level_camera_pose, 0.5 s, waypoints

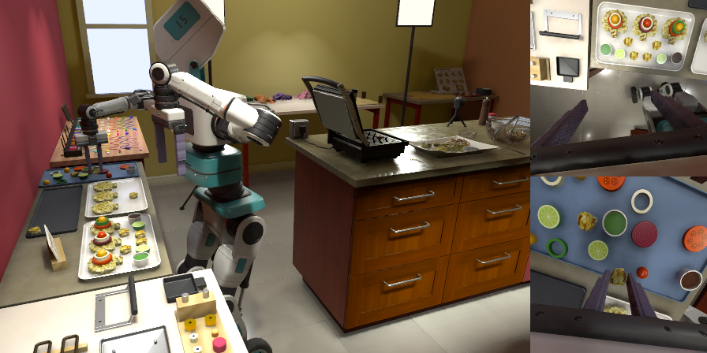R -754 594 1726, 0 100 0, 85 0 53, 34. L -269 371 1122, 0 100 0, -57 0 82, 128. Base. Camera 648, 0 34 94, 100 0 0
R312649682500600500585500553034 L433593530500600500443500582128 B500500500

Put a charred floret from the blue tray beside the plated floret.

R329643668500600501600500501033
